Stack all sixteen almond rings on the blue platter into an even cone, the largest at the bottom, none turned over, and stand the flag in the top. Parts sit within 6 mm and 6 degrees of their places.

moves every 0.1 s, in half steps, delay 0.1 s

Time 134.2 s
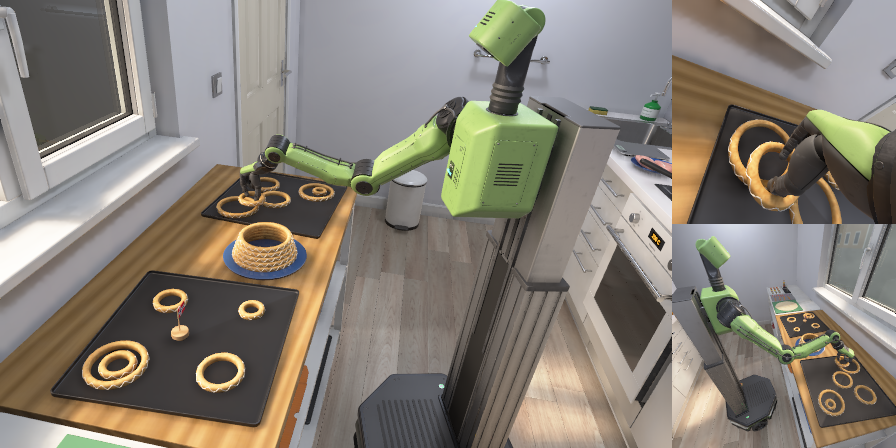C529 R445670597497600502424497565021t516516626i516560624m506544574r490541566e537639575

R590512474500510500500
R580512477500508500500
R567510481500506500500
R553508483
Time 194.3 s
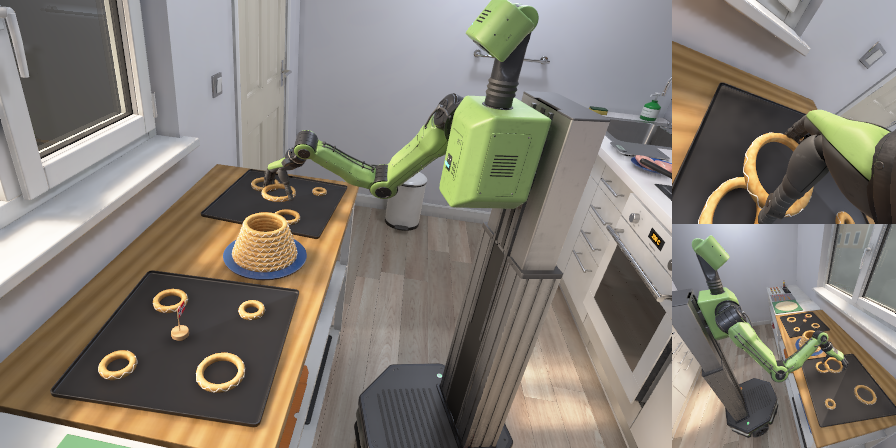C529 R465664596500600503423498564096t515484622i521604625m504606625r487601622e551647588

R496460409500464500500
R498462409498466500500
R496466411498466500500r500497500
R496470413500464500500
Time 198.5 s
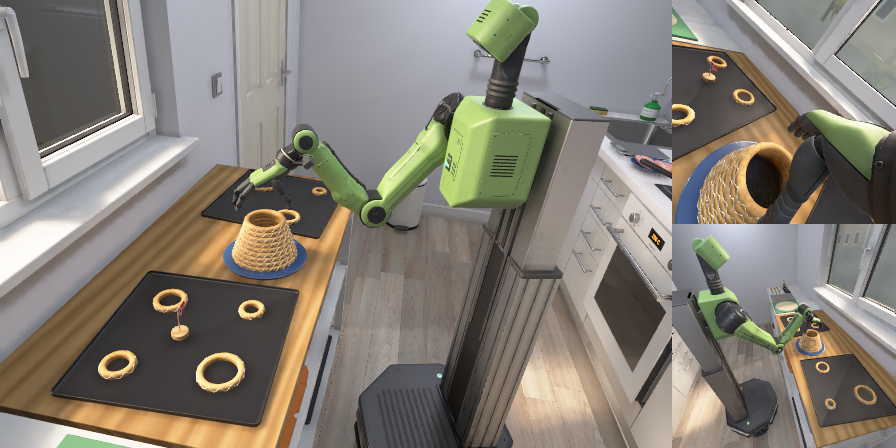C529 R462644529498600499402498478096t515477617i521617617m504617619r487618615e538646541

hold
R498504518500506500500t500503501r500496503
R495510538500516500500t500510504i500496502m500497501
R492516559500524500500t500502501i500498502m500497502r500497502
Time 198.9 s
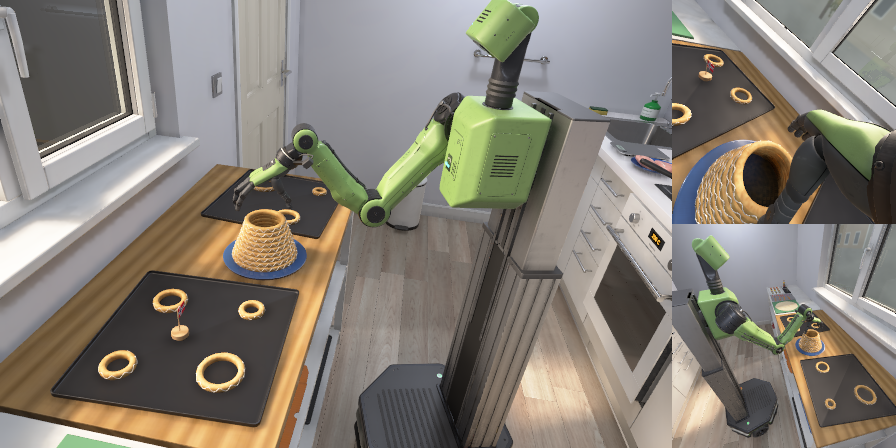C529 R462645531498600499402498482096t515478618i521617617m504617619r487616616e538647542

R492518574500528500500t500507503i500496502m500498501
R491520582502532500500t501520505i500489504m500494502
R488520585502532500500t500501500i500498501m501500500
R488522587502534500500t501509502i500493503m500496501
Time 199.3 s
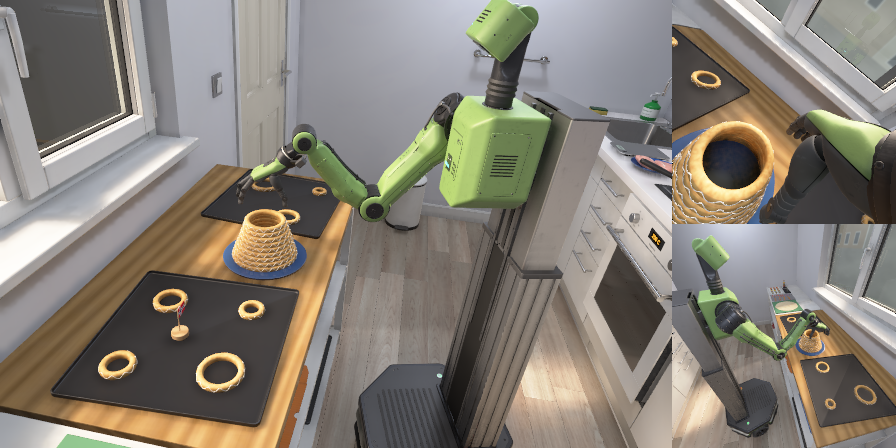C529 R460649547498600500400498504096t515492623i521608621m504612621r487614617e540648554

R490522589500534500500t500487496i500505499m500502501
R490520591500534500500t500501501i500499500m500499501
R489520593502534500500t500490497i500505498m500502500
R489522595502534500500
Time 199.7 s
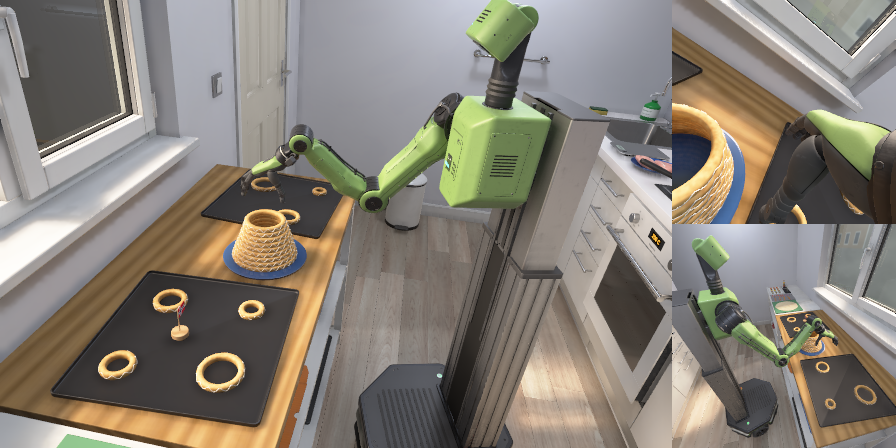C529 R457654567498600501404498530096t515487621i521609621m504612622r487614617e541648567

R489524595502534500500
R489522595502532500500
R489522597502532500500
R489522597502530500500
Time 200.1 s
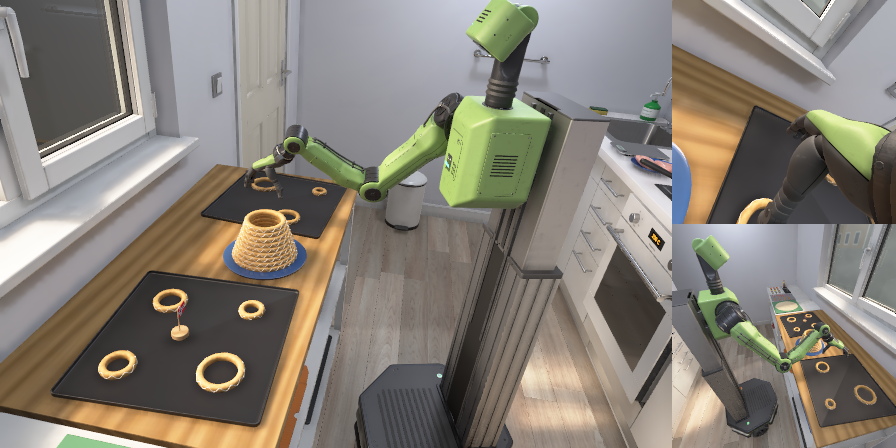C529 R455659588499600502415498552096t515481619i521612620m504613621r487614617e542645580

R489522597502528500500
R489520595502528500500
R491520598502526500500
R491522598502524500500
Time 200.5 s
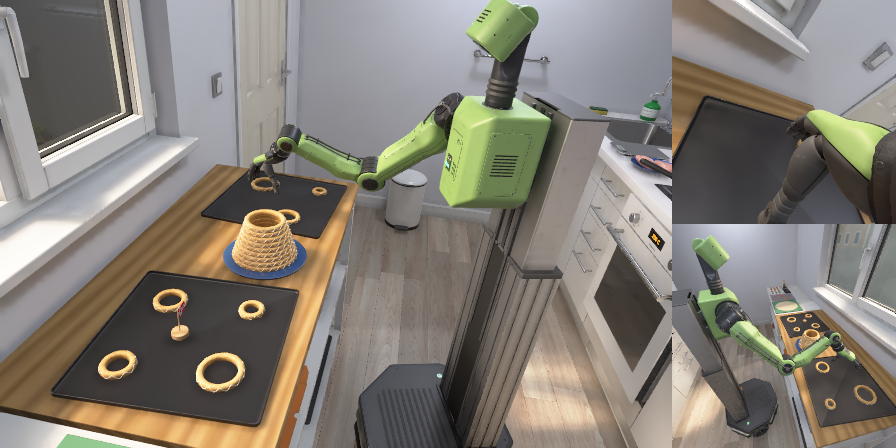C529 R452664609500600502428498570096t515481619i521612620m504613621r487614617e541640589

R491522598502520500500
R491522596502518500500
R492520592502514500500
R492518586502510500500
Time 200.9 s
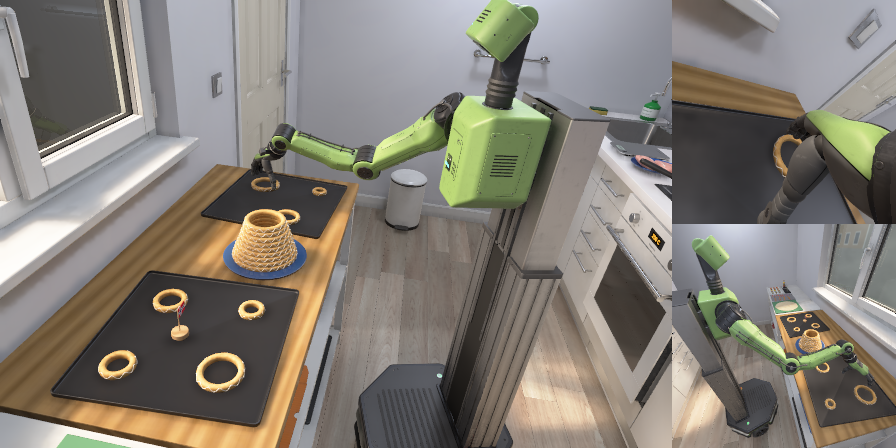C529 R450669630500600503440498580096t515481619i521612620m504613621r487614617e538633594

R493516578502506500500
R496514562
R498510544
R499504524
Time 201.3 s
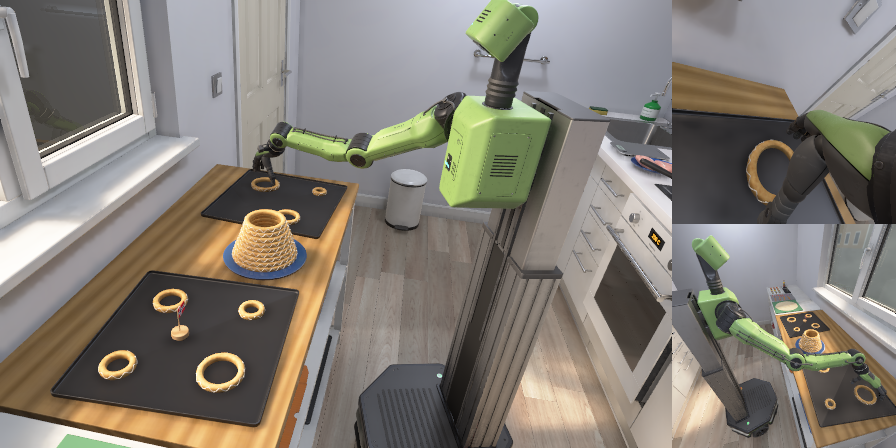C529 R448673646501600503443498582096t515481619i521612620m504613621r487614617e532624598

hold
hold
R502500498
R502500500500502500500
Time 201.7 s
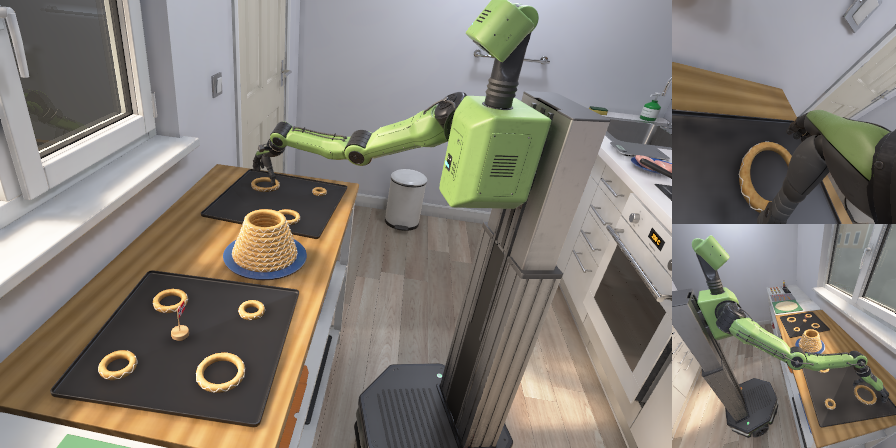C529 R448673648500600503443497582096t515481619i521612620m504613621r487614617e531622598

R500506500500500500500
R498516498500498500500
R498522498500496500500
R500524498
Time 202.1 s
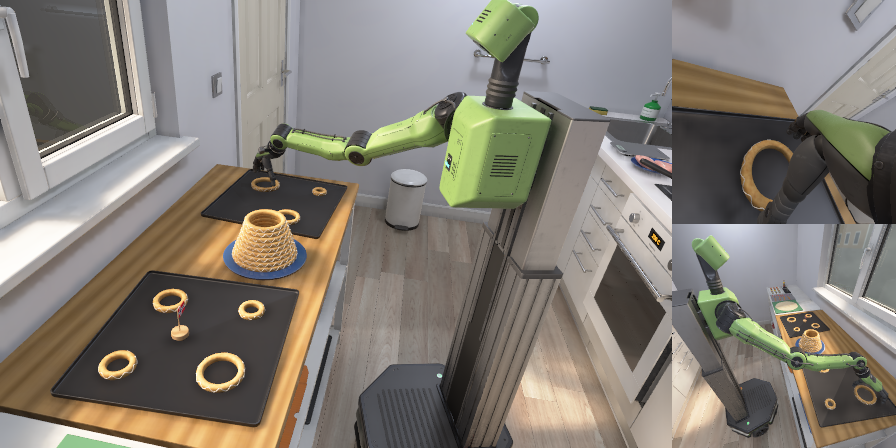C529 R448675648500600503442498582096t515481619i521612620m504613621r487614617e531622598

R500524498500496500500
R500524498500496500500
R498516500
hold
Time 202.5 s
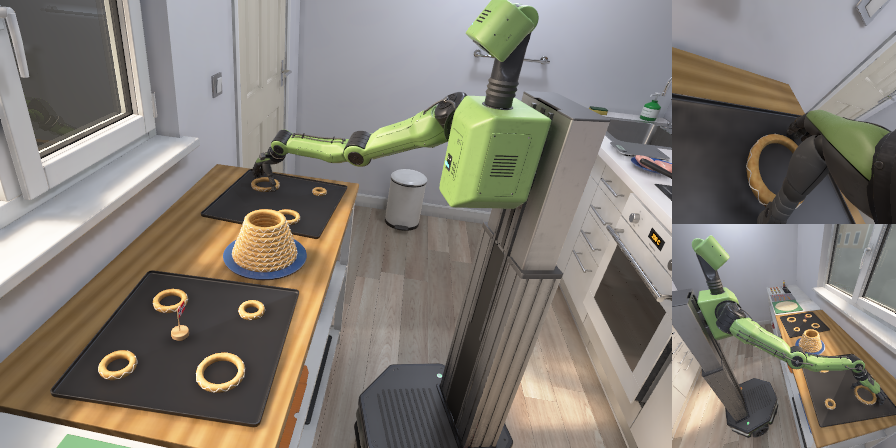C529 R448681647500600503440498580096t515481619i521612620m504613621r487614617e531623597

R500502500
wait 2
Rt500508504i500493504m500492504r500492504
Rt500511505i500489505m500488504r500488504
Rt500511505i500488505r500488503
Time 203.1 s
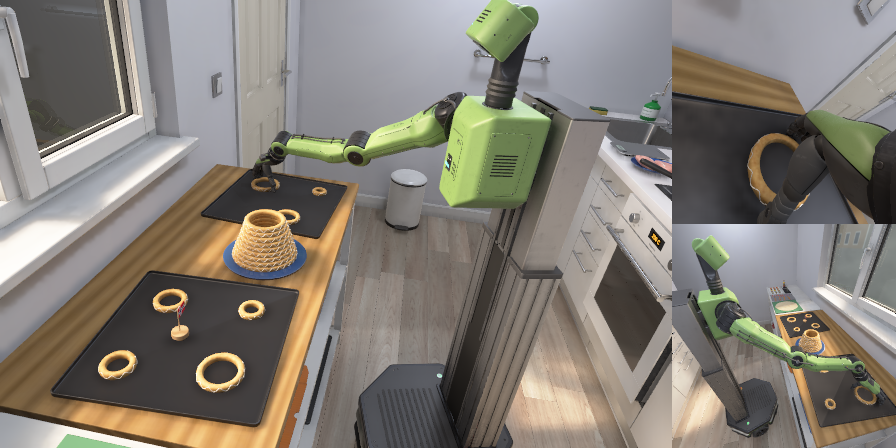C529 R448681647500600503440498580096t515482620i521612621m504612622r487613618e530622597

Rt500506502i500496501m500496501r500495501
Rt500502500i500500501m500503500
Rt500507501i500498501m500502500
Rt500510502i500495502m500500501
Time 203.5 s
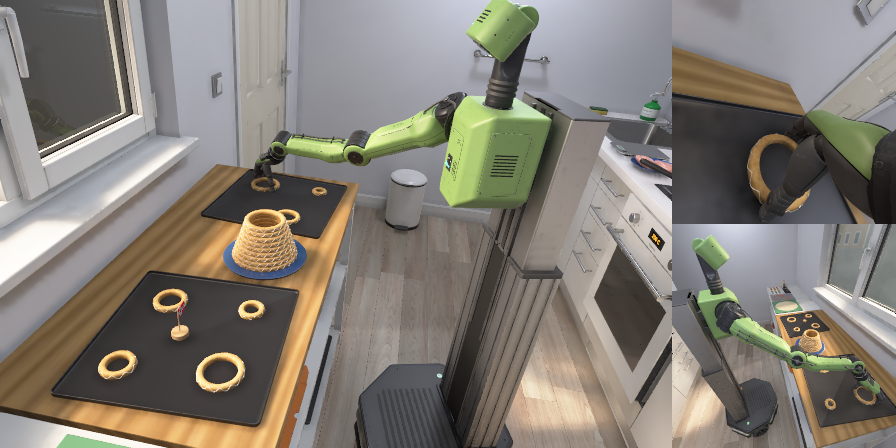C529 R448681647500600503440498580096t515488623i521605624m504604625r487603621e530622597

Rm500498500
Rt500513504i499487503m500491501r500493500
R500502500
Rt501514503r500494500
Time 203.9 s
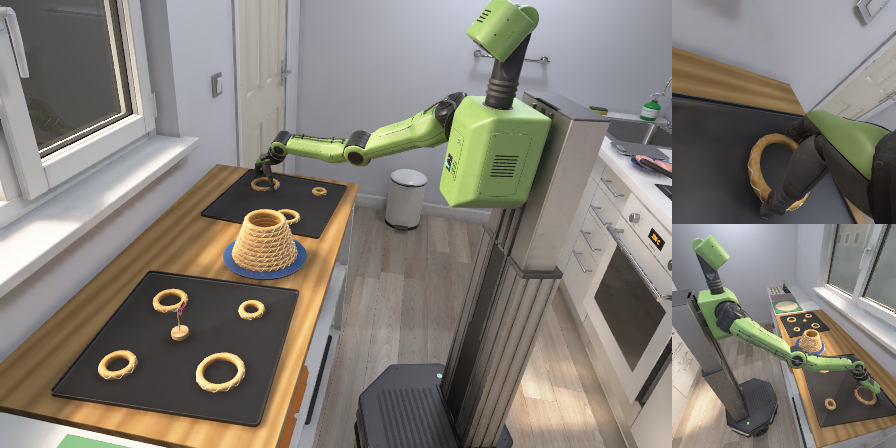C529 R448681647500600503440497580096t515490624i521603625m504603625r487599621e530622597

Ri500491502m500495500r500497500
Rm500496500
R500498500
R500488500r500497501
R500480500500502500500
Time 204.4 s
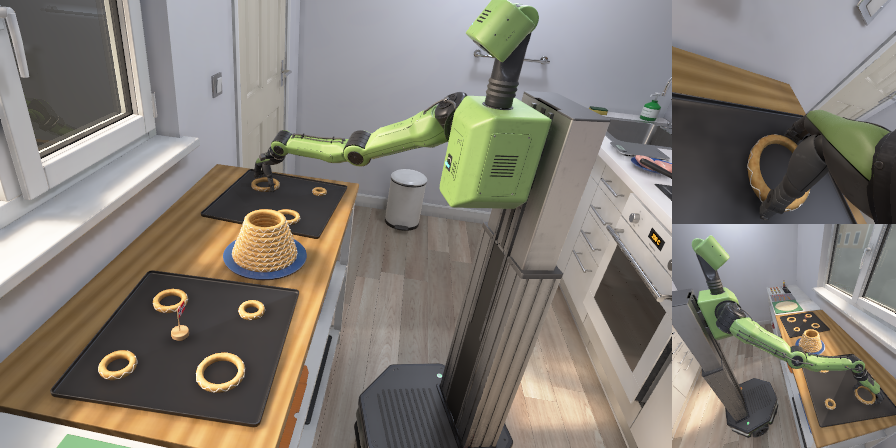C529 R448680647500600503440498580095t515491624i521602625m504601625r487596621e530622597

R500476500500504500500
R500474500500504500500
R500474500t499514503r500499500
R500482500500502500500
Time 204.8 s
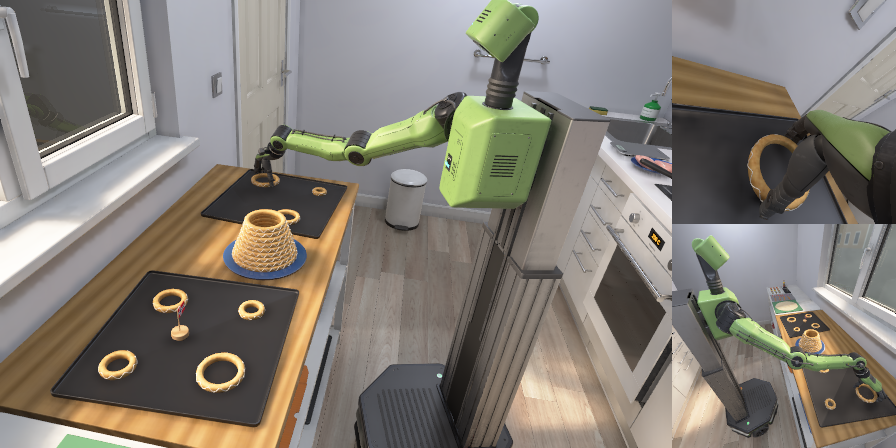C529 R448675647500600503442498581095t516491624i521601625m504601625r487596622e531622598

R500492500
hold
hold
R502494484
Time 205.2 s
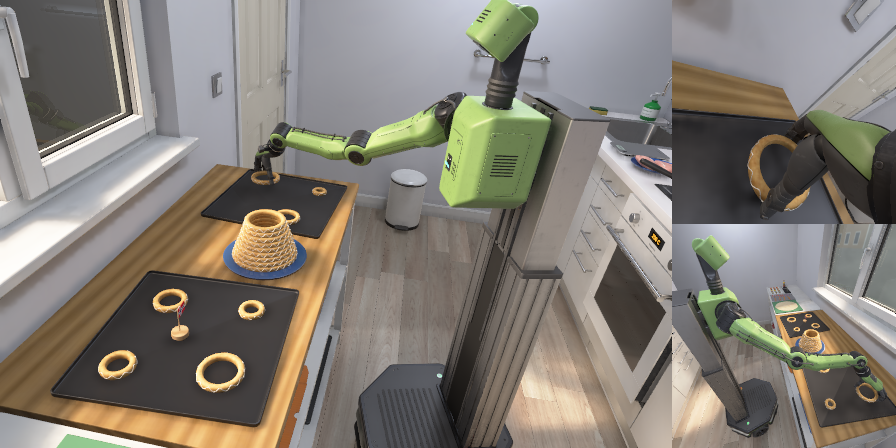C529 R448674648501600503443498582095t515491624i521601625m504601625r487596622e531622598

R504490470
R506486454
R506480444500498500500
R507476430500494500500
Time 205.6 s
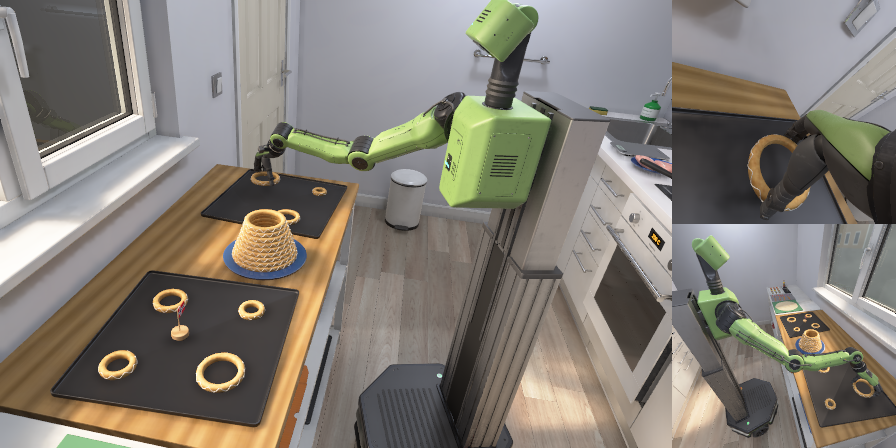C529 R449671640500600503442497582095t515491624i521601625m504601625r487596622e534626597

R509472420500490500500
R510472413500488500500
R510470409498484500500
R509470406498480498500
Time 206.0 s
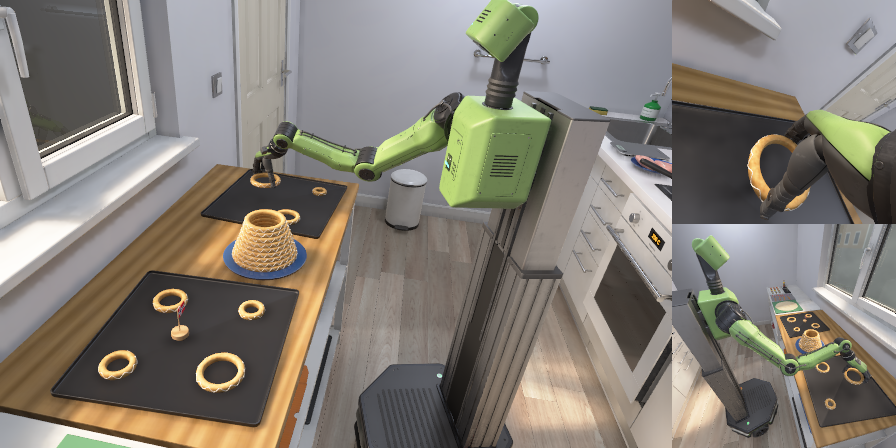C529 R451665623500600504436497577095t515491624i521601625m504601625r487596622e539634595

R509470406498478498500
R509470406498476498500
R511470407498474498500
R511468407500472500500
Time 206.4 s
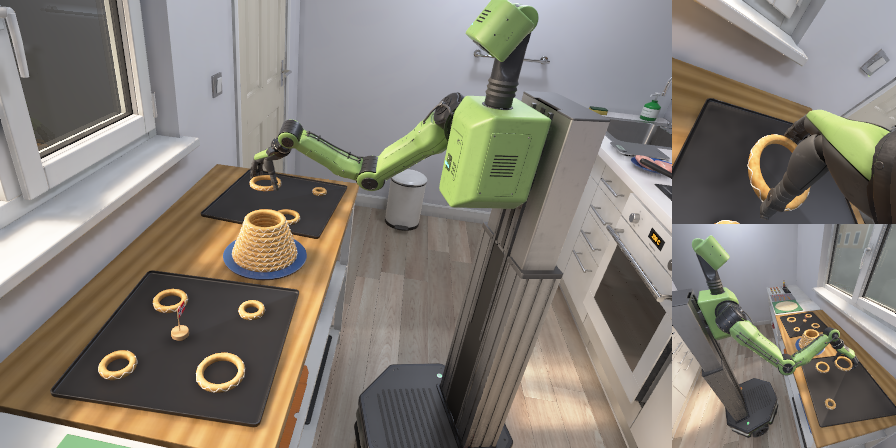C529 R454659603500600503424498565095t515491624i521601625m504601625r487596622e541640589

R509470406500470500500
R509470406498470498500
R511470405498468498500
R511472407500468500500
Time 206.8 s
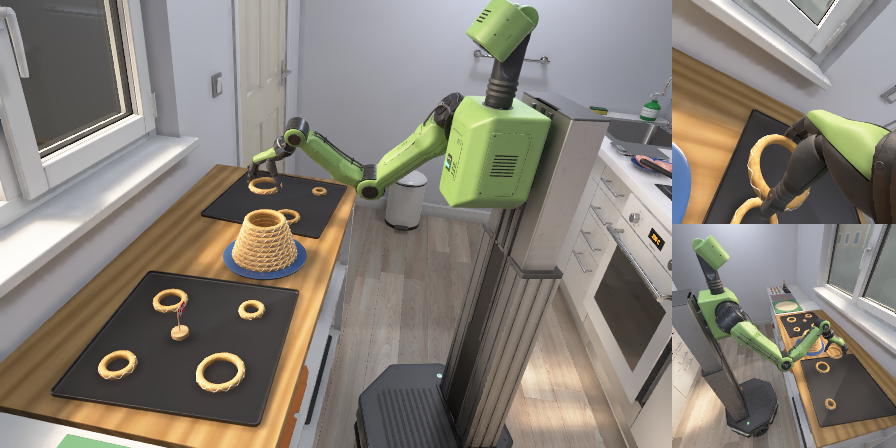C529 R456652582500600503411499546095t515491624i521601625m504601625r487596622e540643580

R510472409500466500500
R510476409500466500500
R512482411498466498500t500513502r501498500
R512486413498466498500
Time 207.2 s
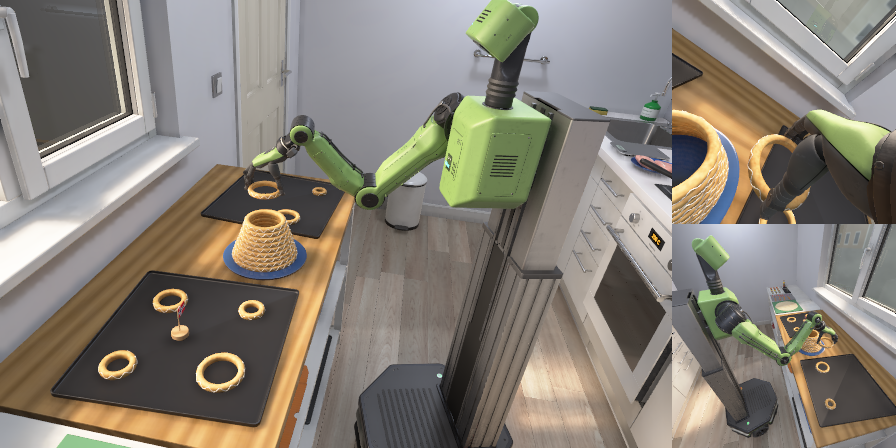C529 R459646563499600503402498521095t515491624i521601625m504601625r487596622e538646568

R510488413500466500500
R512494415500466500500
R511496417500466500500
R511498423500470500500
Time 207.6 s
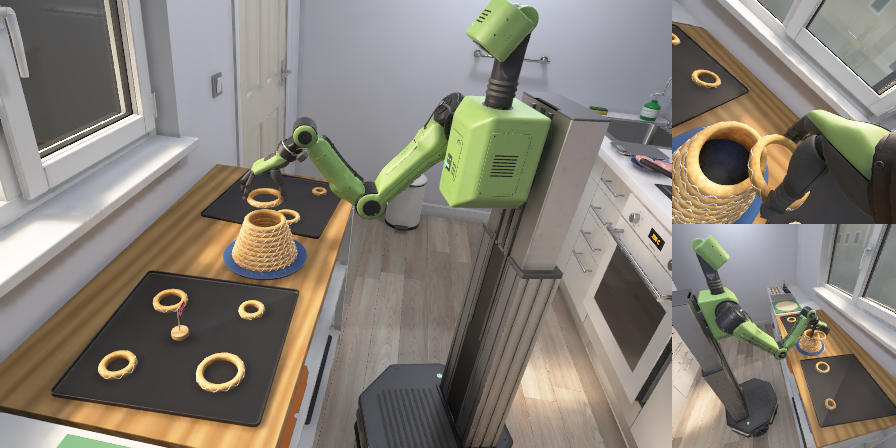C529 R461644544499600503400499495094t515491624i521601625m504601625r488596622e537647554

R509500431498472500500
R508500443500478498500
R506500456500482498500
R503500476500490500500
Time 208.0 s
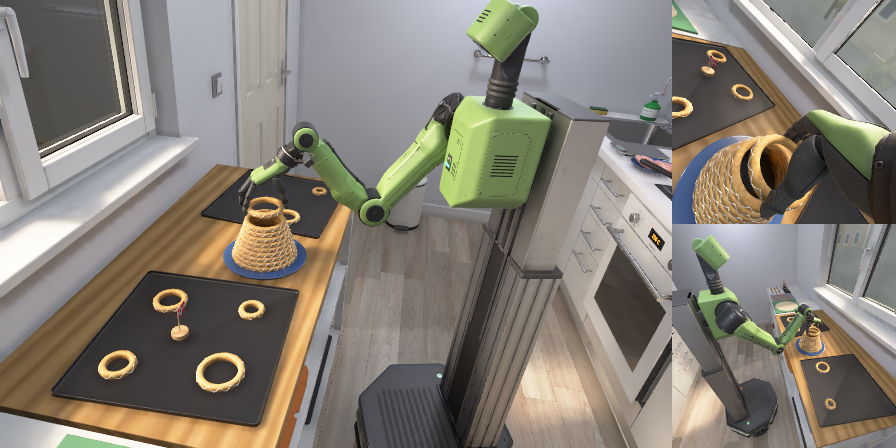C529 R463644531499600503403499476094t515491624i521601625m504601625r488596622e538646543

R501500492
hold
hold
R500510500
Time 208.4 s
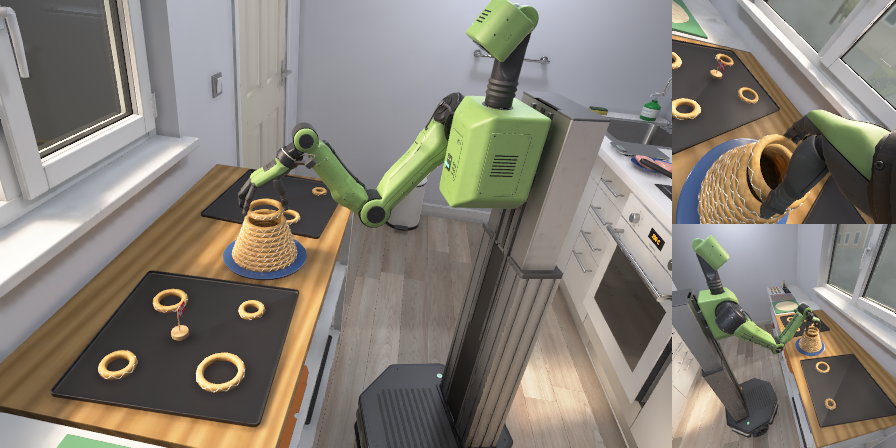C529 R463644529499600503404499473094t515491624i521601625m504601625r488596622e538646541

R500522500
R502526500
R500524500
R500514500t500512503r500497501
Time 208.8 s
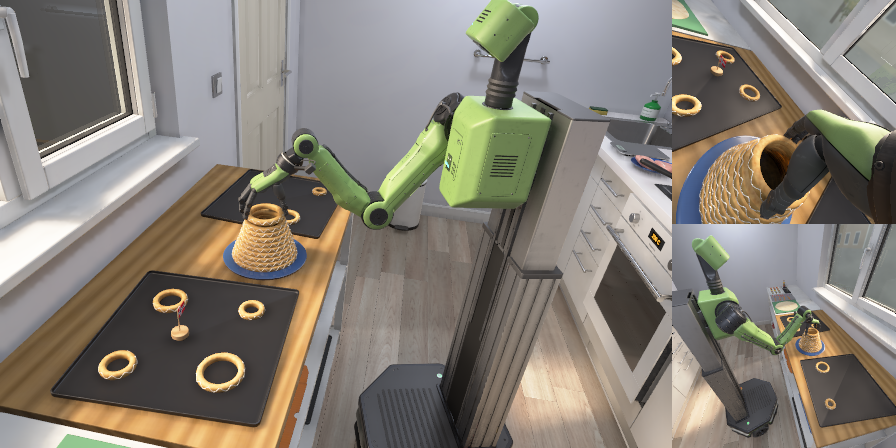C529 R463649529499600503404499473094t515491624i521601625m504601625r488596622e540648541

hold
hold
Ri499493501r500499500
Rt500510502i499495501m500497500
Rt500503501i500498500m500499500
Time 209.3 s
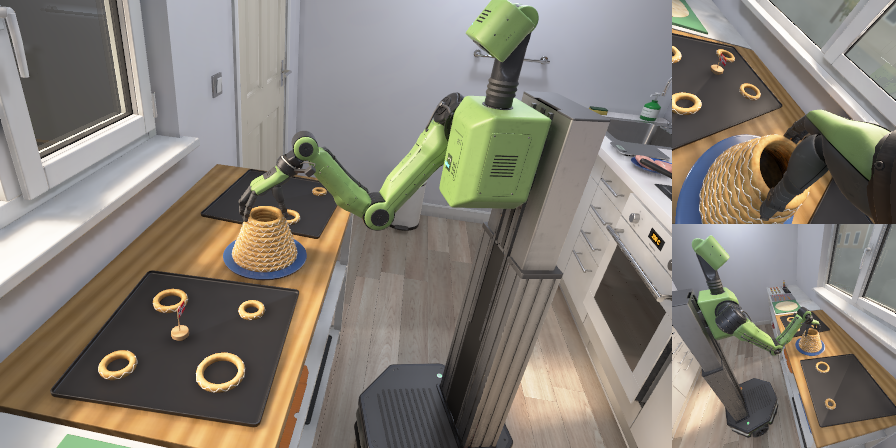C529 R463650529498600503404499473095t515491624i521601625m504601625r487596622e541648541

Rt500499500i500501500m500501500r500501500
Rt500498499i500502500m500502500r500502500
Rt500498499i500503499m500504500r500504500
Rt500497499i500503499m500505500r500504500
Rt500491496i500508496m500510497r500515497
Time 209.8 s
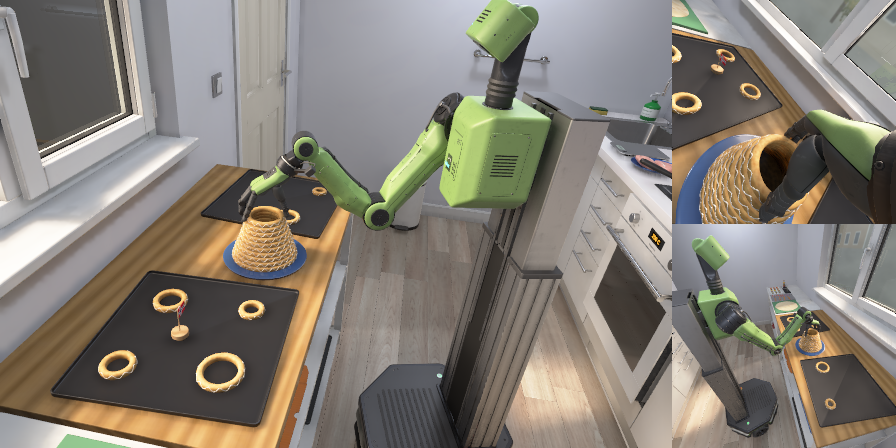C529 R463650529499600503404499473096t515488623i521604625m504604625r487599622e541649541

Rt500493496i500513493r500513496
Rt500496498i500511495r500510497
Ri500505497
R500498498t502500500i500501498m500500499
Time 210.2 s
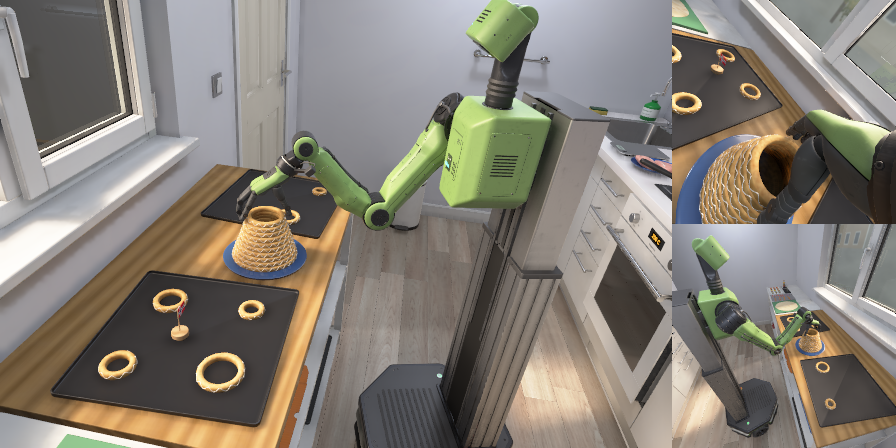C529 R463650529499600503404499473096t515481619i521611622m504613622r487612619e541648541

R500484500
R500466500t500500499
R500458500
R500460500
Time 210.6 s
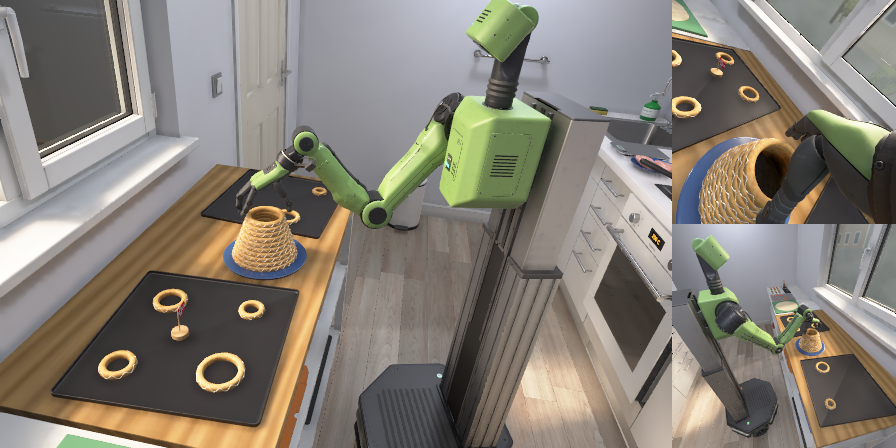C529 R463645529499600502404499473096t516481619i520608623m504612622r487613619e539647541

R500478500t499500500
R500492500
hold
hold
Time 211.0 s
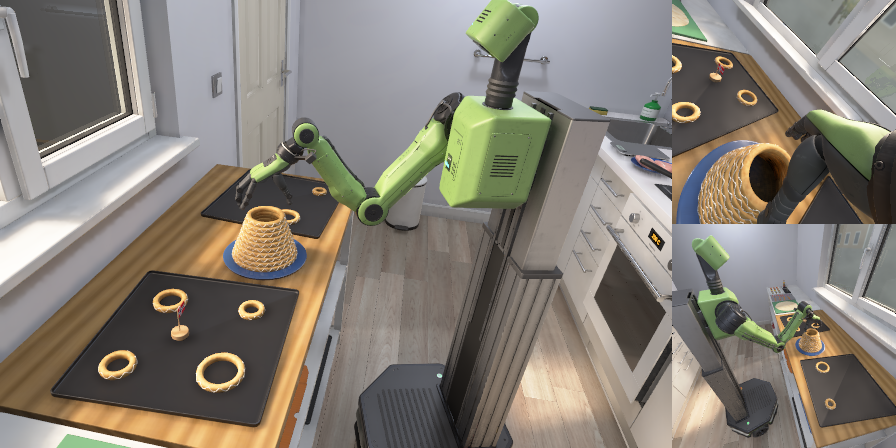C529 R463641529499600502404499473096t515481619i520608623m504612622r487613619e536645541

hold
B500500507
B500500518
B500500532
R499500496 B500500543
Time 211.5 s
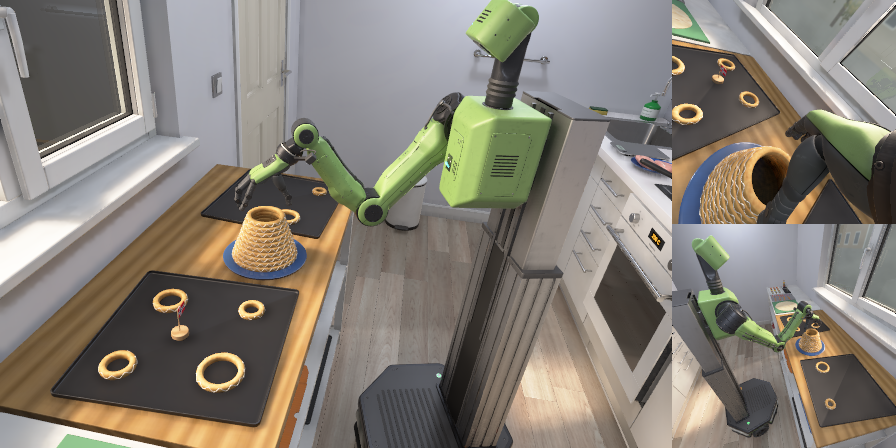C529 R463641526498600502404499471096t515481619i520608623m504612622r487613619e536645539

B500500554
R501500496500500500500 B500500562
R500500498 B500500568
B500500572
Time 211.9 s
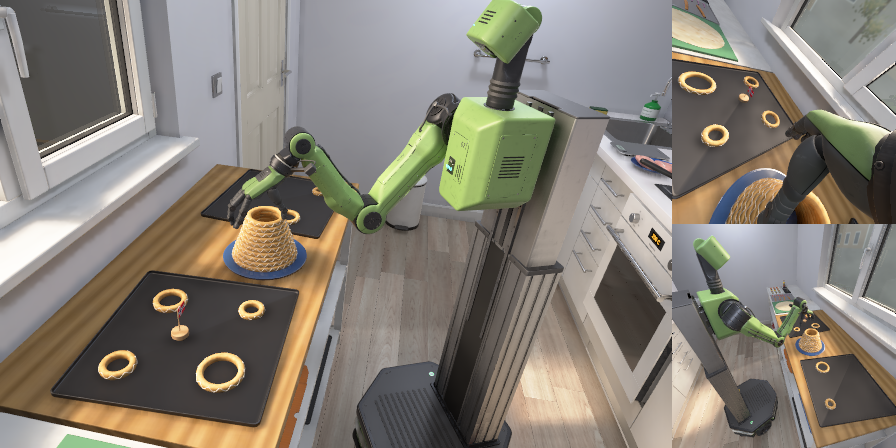C529 R462641501498600502410499456096t515481619i520608623m504612622r487613619e532645527

B500500574
B500500575
B500500572
B500500568
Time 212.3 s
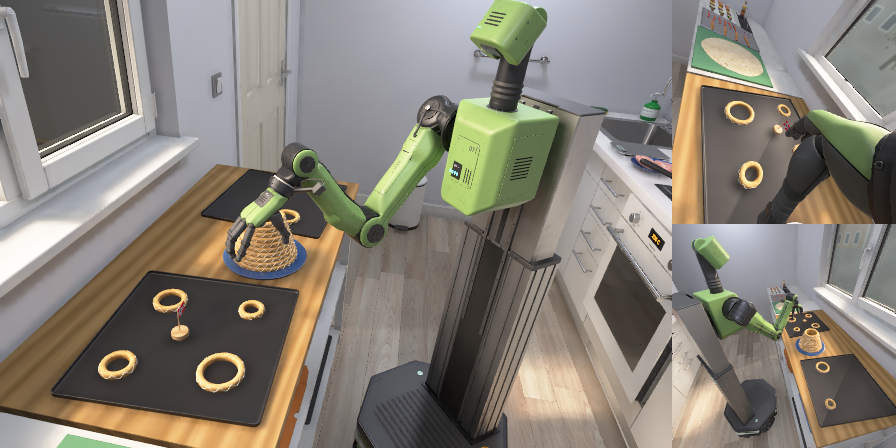C529 R469641469498600501422499437096t515481619i520608623m504612622r487613619e531645509

B500500560
Ri501504497 B500500551
B500500541
B500500530
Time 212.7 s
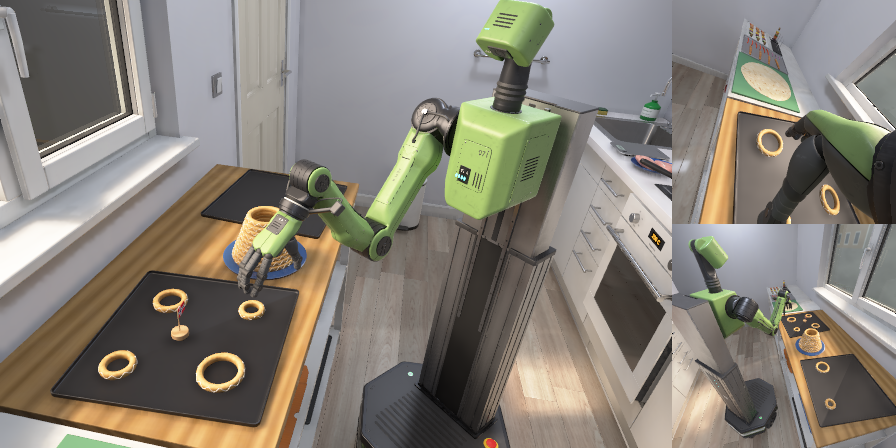C529 R479641443498600501436499424096t515481619i520608623m504612622r487613619e533645494

B500500517
R500500502
hold
R500500502
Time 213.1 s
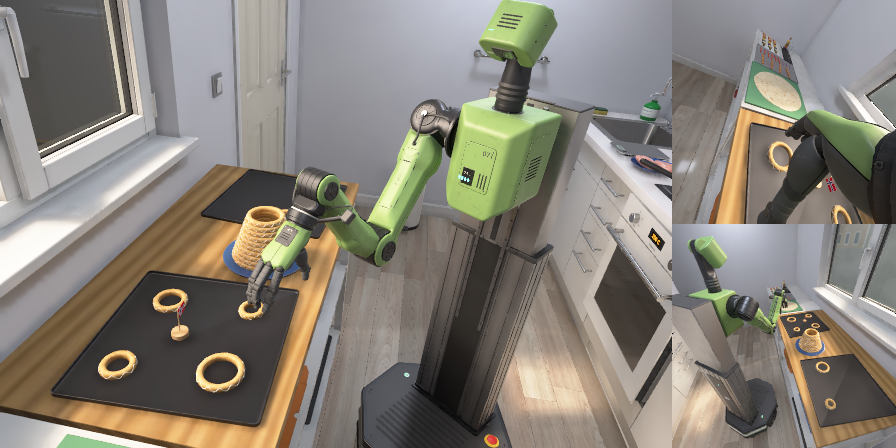C529 R484641435497600501440499420096t515481619i521608623m504612622r487613619e535645489

hold
hold
R489512492500502500500t500502501i500500499m500498501r500497502
R476526487500504500500i500498500m501500500
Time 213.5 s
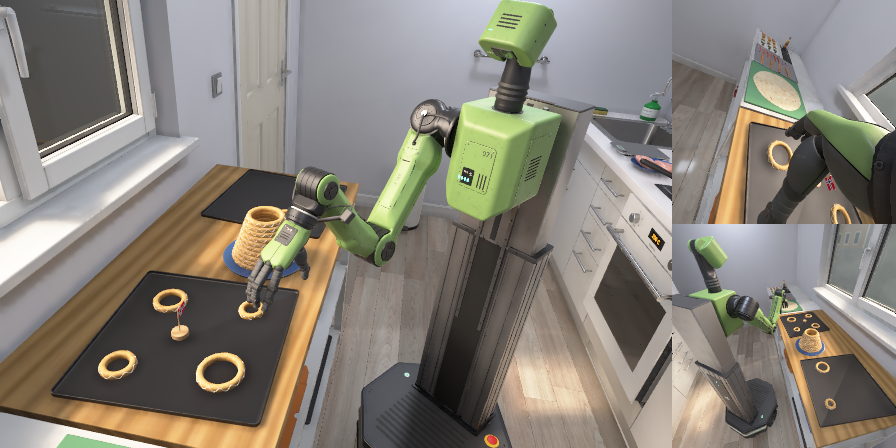C529 R484641435497600501440499420096t515481619i521608623m504612622r487613619e534645490

R465540479500506500500t500510503i500494501m500497500
R455550474498508500500t500502501i500502499m500500501
R446558468498508502500t500509503i500499500m500497501
R440562466498508502500t500497500i500508497m500499501
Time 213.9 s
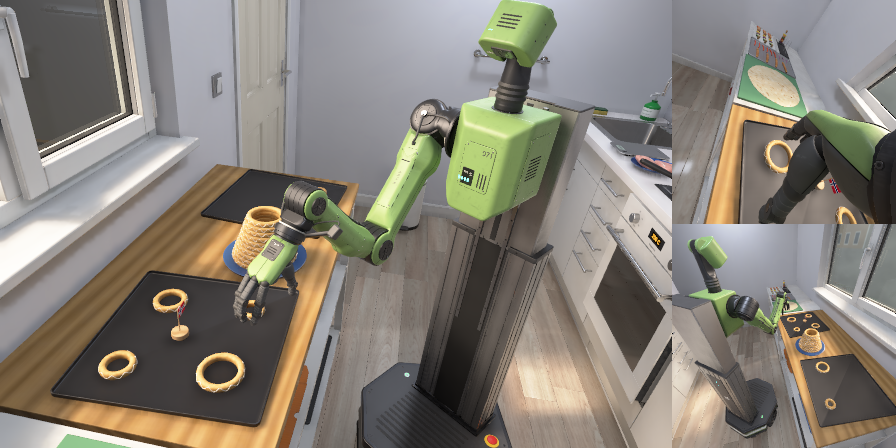C529 R476649431498600501437499423096t515488622i521600626m504610622r487610620e533644491

R440564466498508502500t500498500m500498501
R440564466500506502500
R444560468500506502500
R449554471498506502500
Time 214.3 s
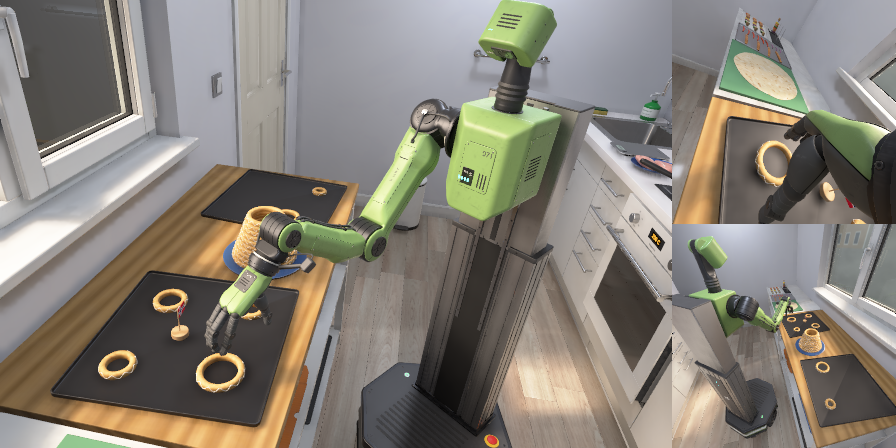C529 R463663423498600501433499426096t515486622i521603625m504609623r487610620e528641490

R461542478498504502500
R472530484498504502500
R485514492
R494504497
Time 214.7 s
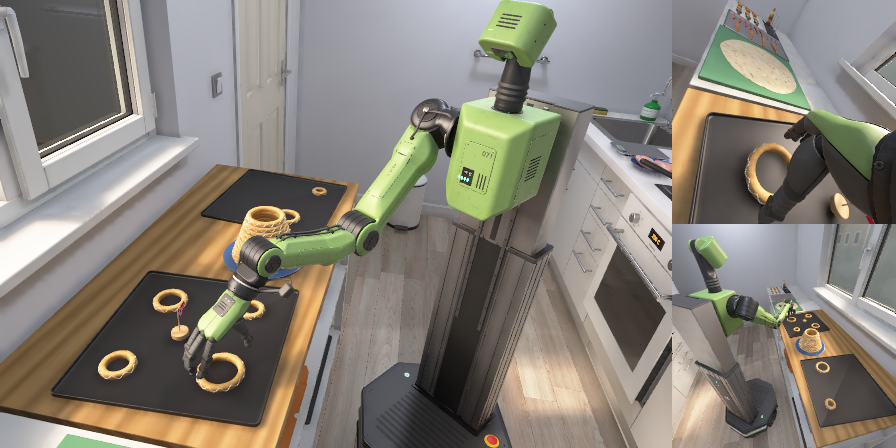C529 R454673418497600500430498429096t515486622i521604625m504609624r487610620e523636488

hold
hold
hold
hold
R500510500
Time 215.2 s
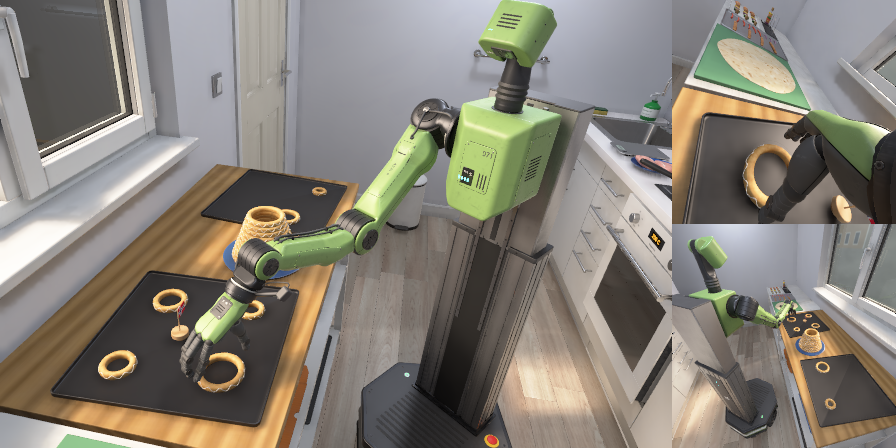C529 R454673418497600500430498429096t515486622i521604625m504609624r487610620e523635487

R500520500
R500524500
R500522500
R500522500
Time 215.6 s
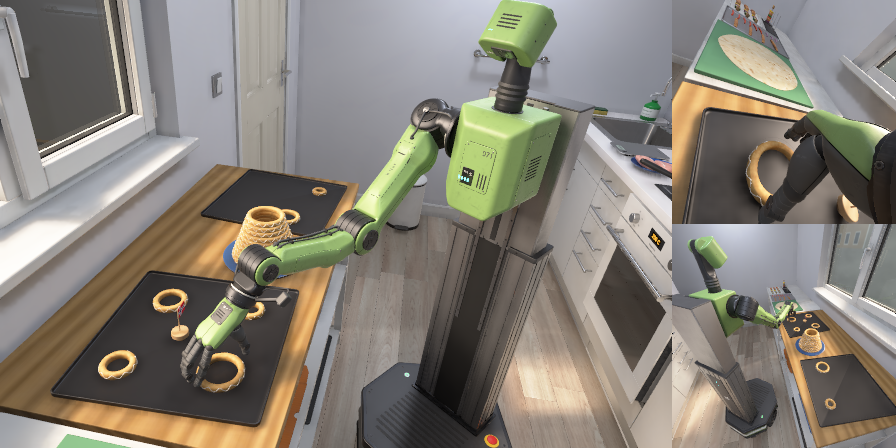C529 R454677418497600500430498429096t515486622i521604625m504609624r487610620e523636488

R502522500
R500514500
R500504500
hold
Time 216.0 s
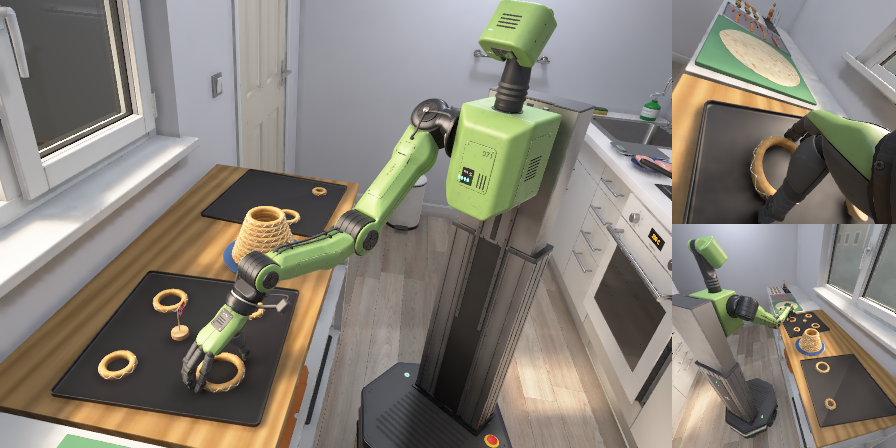C529 R454681418497600500430498429096t515486622i521604625m504609624r487610620e523636488

hold
Rt500504502i500496501m500497502r500494501
Rt500511503i500490501m500489502r500487501
Rt500511502m500489501
Rt500509501m500489500r500494500
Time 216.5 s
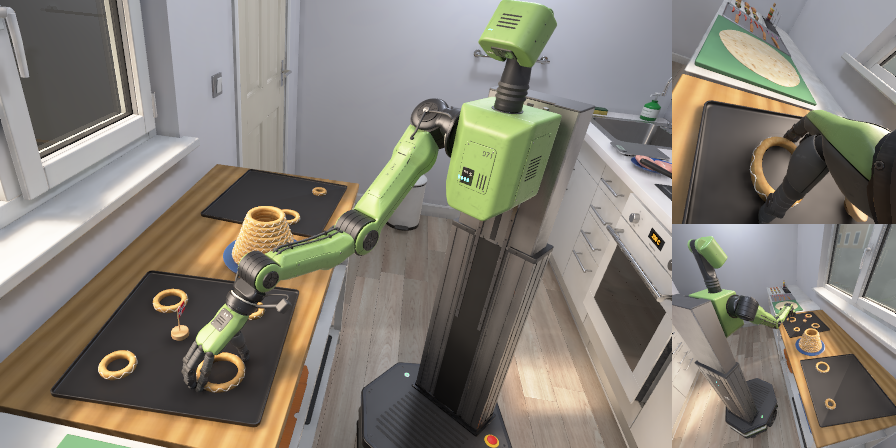C529 R454681418497600500430497429096t515489623i520599626m504605625r487604621e523636488

Rt500507502i500503500m500503500
Rt500511503i500500502m500503501
Rt500515503i500496502m500501501
Rt500511502i500492502
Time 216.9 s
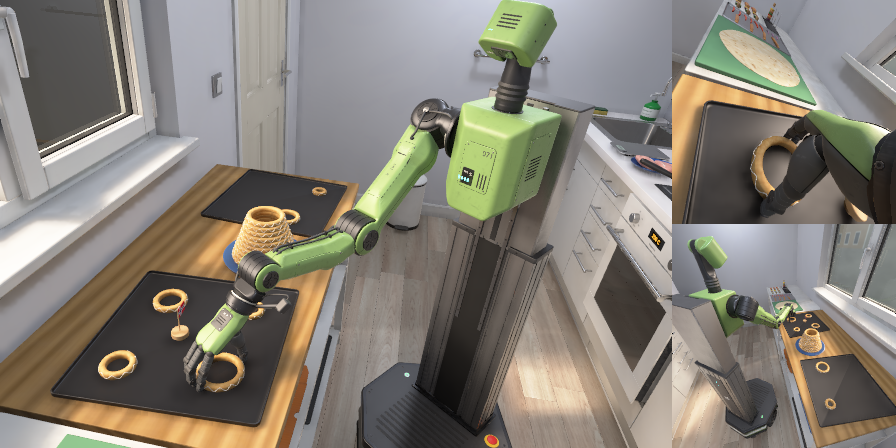C529 R454681418497600500430498429092t515494624i521601626m504602626r487598621e523636488

Ri500492502m500497500
hold
Rt501510502
R500500500
R500492500
R500484500
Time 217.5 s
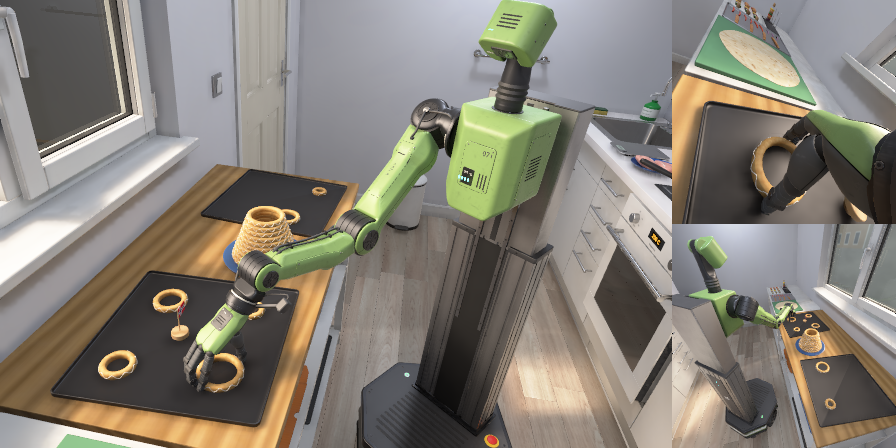C529 R454681418497600500430498429089t515495625i521598626m504600626r487598621e523636488

R500478500
R500474500
R500474500
R500478500
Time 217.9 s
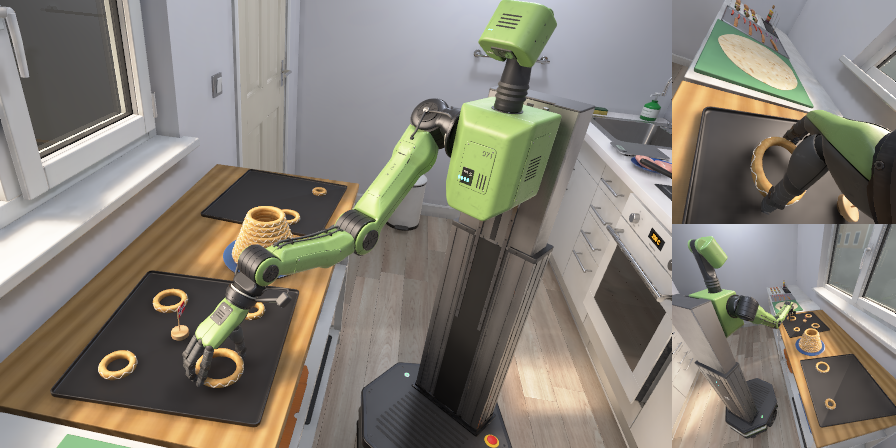C529 R454676418497600500430498429088t515496625i521598626m504600626r487598621e523636488

R500488500
hold
R500498498
hold
Rt501509501i499493501
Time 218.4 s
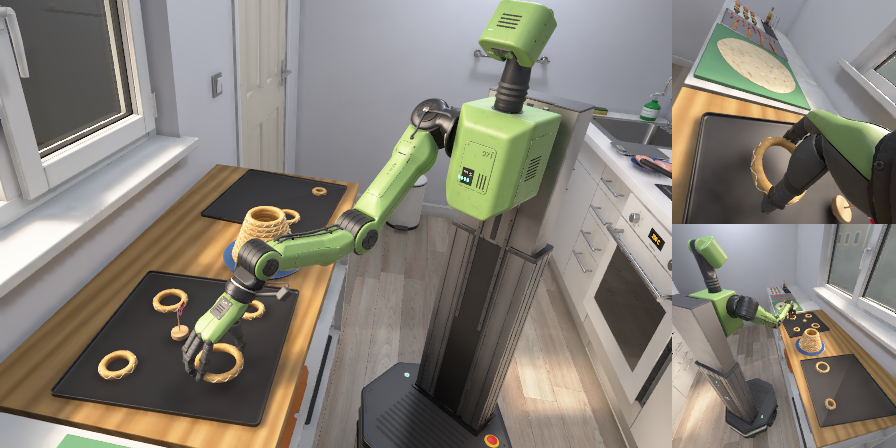C529 R454673418497600500430498429088t515496625i521598626m504600626r487598621e523635488

hold
R502492502
R502478502
R502460502i500496501
